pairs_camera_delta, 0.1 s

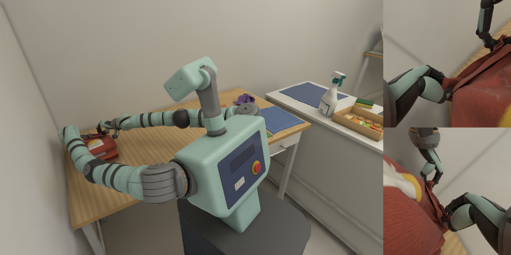R -487 32 1215, -46 62 63, -81 -59 -2, 4, tips 13 34 102, 17 52 104, 3 51 104. L -606 68 1173, -15 62 77, 52 71 -47, 0, tips 14 -38 101, 18 -51 104, 3 -50 103. Base. Camera 1523, -4 -84 -55

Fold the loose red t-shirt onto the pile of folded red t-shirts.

R: position x=-2 y=-3 z=+0 rotation rx=+0.6 ry=-0.6 rz=+0.8 grip=+3 thumb thumb_x=+0 thumb_y=-3 thumb_z=+2 index index_x=+0 index_y=+1 index_z=+0 middle middle_x=+0 middle_y=+0 middle_z=+1 | L: position x=-2 y=-2 z=+2 rotation rx=+0.8 ry=-0.4 rz=+0.2 grip=+2 thumb thumb_x=-1 thumb_y=+4 thumb_z=+2 middle middle_x=+0 middle_y=-1 middle_z=+1 | base forward=+0 left=+0 turn_left=+0.0
